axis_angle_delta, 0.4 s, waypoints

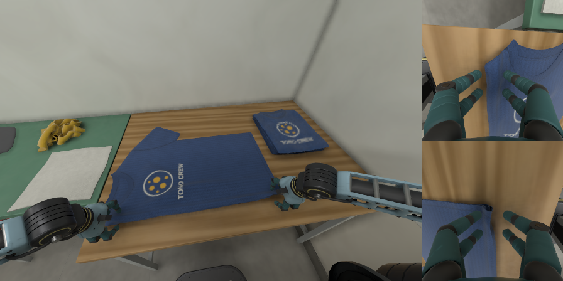R 342 -300 36, 29 0 -96, -96 0 -29, 34, tips 19 -26 131, 19 25 131, -19 26 131, -19 -26 131. L 339 294 36, 29 0 -96, 96 0 29, 35, tips 18 25 131, 19 -26 131, -19 -26 131, -19 26 131. Base. Camera 131 -12 577, 70 -10 -71, -14 -99 0

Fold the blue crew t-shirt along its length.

right position: 1.1 0.0 6.5; rotation: 0.00 1.00 -0.01 16.5; gripper: 3.4; thumb: 0.0 0.0 0.0; index: 0.0 0.0 0.0; middle: 0.0 0.0 0.0; ring: 0.0 0.0 0.0
left position: 1.1 0.0 6.5; rotation: 0.00 1.00 0.00 16.9; gripper: 3.5; index: 0.0 0.0 0.0; middle: 0.0 -0.1 0.1; ring: 0.0 0.0 0.0
base: 0.1 0.0 0.0
